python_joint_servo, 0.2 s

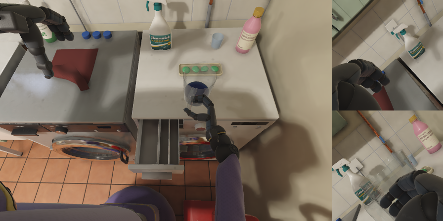R joints 3 22 2 68 131 -33 -30, 501 -330 97, 51 85 -14, 86 -52 1, 33, tips 17 16 106, 26 65 106, 7 65 106. L joints 95 8 -82 100 58 -98 88, 455 -37 398, 0 0 -100, -100 0 0, 83, tips 17 11 104, 26 -92 107, 7 -92 107. Torso joints 507. Camera 198 -274 634, 46 5 -88, 2 -100 -5
right.servo_j([0.047, 0.382, 0.034, 1.187, 2.285, -0.582, -0.528])
right.gripper.move(0.033)
right.move_thumb(0.017, 0.016, 0.106)
right.move_index(0.026, 0.065, 0.106)
right.move_middle(0.007, 0.065, 0.106)
left.servo_j([1.659, 0.131, -1.431, 1.748, 1.009, -1.714, 1.536])
left.gripper.move(0.083)
left.move_thumb(0.017, 0.011, 0.104)
left.move_index(0.026, -0.092, 0.107)
left.move_middle(0.007, -0.092, 0.107)
torso.move(0.507)

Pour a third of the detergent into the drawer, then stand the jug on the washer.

right.servo_j([0.055, 0.373, 0.029, 1.182, 2.279, -0.577, -0.532])
right.gripper.move(0.034)
right.move_thumb(0.017, 0.015, 0.105)
right.move_middle(0.007, 0.064, 0.106)
